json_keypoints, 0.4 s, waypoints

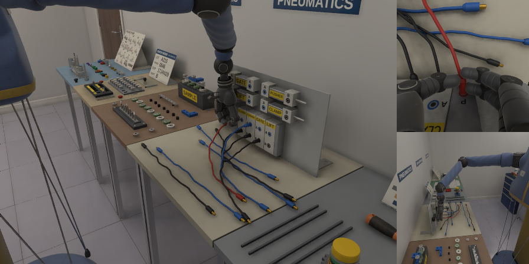R 859 -255 71, 10 -1 -99, 15 99 0, 3, tips 0 -16 158, 15 5 161, -15 15 161. Base. Camera 41 -1212 639, 51 74 -43, 82 -58 -3
{"arm": {"points": [846.8, -253.7, 190.6, 857.6, -266.5, 71.2, 861.0, -243.8, 71.3], "thumb": [0.0, -15.5, 157.8], "index": [15.2, 4.9, 160.6], "middle": [-15.2, 15.1, 160.8]}, "base": [0.0, 0.0, 0.000]}

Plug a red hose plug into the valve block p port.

{"arm": {"points": [860.4, -254.2, 192.0, 871.7, -265.5, 72.7, 874.7, -245.7, 72.8], "thumb": [0.0, -0.6, 149.3], "index": [15.2, -8.1, 152.1], "middle": [-15.2, 0.4, 152.8]}}
